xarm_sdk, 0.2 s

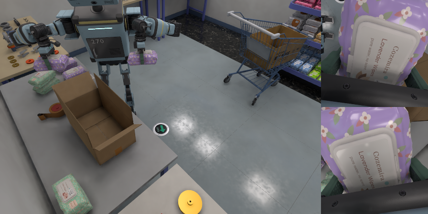R 442 -285 384, 17 0 -99, 99 0 17, 96. L 442 285 383, 17 0 -99, 99 0 17, 97. Base. Camera 1550 302 1098, -68 6 -73, 10 100 -1
right.set_servo_cartesian([441.6, -284.6, 384.0, 170.4, -0.2, 90.0])
right.set_gripper_position(742)
left.set_servo_cartesian([442.5, 285.4, 382.8, 170.4, 0.2, 89.8])
left.set_gripper_position(748)
base.move(0.0, 0.0, 0.0)

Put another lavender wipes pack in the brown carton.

right.set_servo_cartesian([440.4, -285.5, 389.9, 169.9, -0.1, 90.0])
right.set_gripper_position(708)
left.set_servo_cartesian([441.5, 285.5, 388.8, 170.2, 0.2, 89.8])
left.set_gripper_position(715)
